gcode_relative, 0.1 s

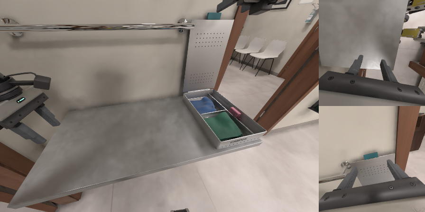R 579 -300 404, 96 11 -27, 12 -99 0, 85. L 352 297 122, 0 -11 -99, -100 1 0, 51. Base. Head -6 39. Camera 126 -8 372, 77 -8 -63, -10 -100 0

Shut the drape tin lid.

T1 G91 G1 X5.5 Y0.3 Z1.0
